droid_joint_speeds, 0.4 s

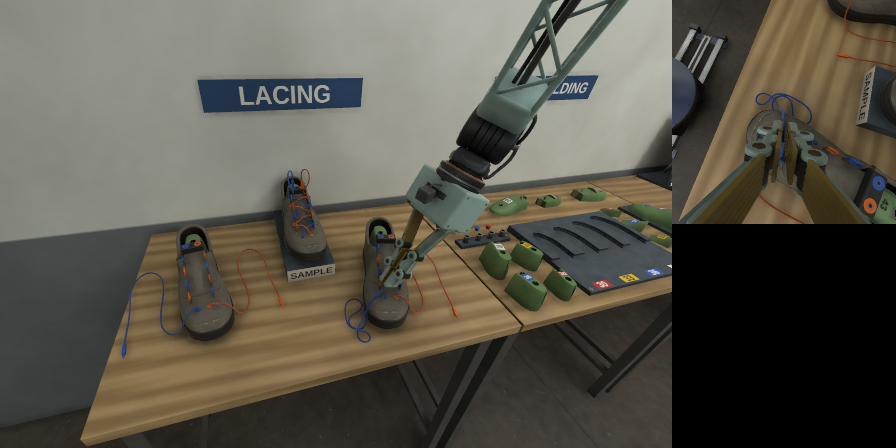R joints 19 41 107 33 46 -145, 735 -95 117, -1 42 -91, 99 16 6, 5. Torso joints 162. Camera 305 176 585, 79 -25 -56, -28 -96 3

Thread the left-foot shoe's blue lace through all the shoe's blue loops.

[-0.09, -0.05, 0.07, -0.25, -0.27, 0.25, 1.00, 0.000]
